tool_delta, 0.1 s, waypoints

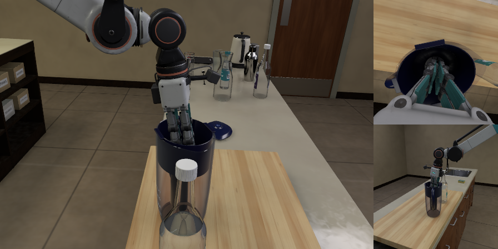R 9 353 664, 18 98 -1, -6 0 -100, 6. Camera 623, 2 42 91, 100 -5 0

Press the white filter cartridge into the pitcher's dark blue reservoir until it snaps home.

R500500500500500500521
